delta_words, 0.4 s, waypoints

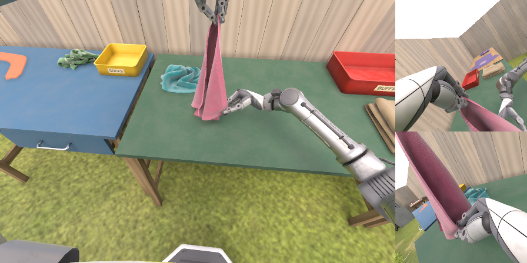R 102 506 506, -84 46 -28, -32 1 95, 0, tips 17 42 135, 26 53 135, 6 54 136, -11 52 132. L 58 207 566, 42 90 11, -87 44 -25, 0, tips 17 -41 135, 25 -54 136, 9 -54 137, -11 -51 132. Base. Head 6 52. Camera 629, 0 79 62, 100 0 0

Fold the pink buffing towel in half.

R right 7 up 9 near 3 tipaway 1 cw 1 tipright 2t505535483i493481490m500489494r500500500 L left 10 up 1 near 2 tipnear 1 ccw 2t505464483i495519491m497513493 B500500500
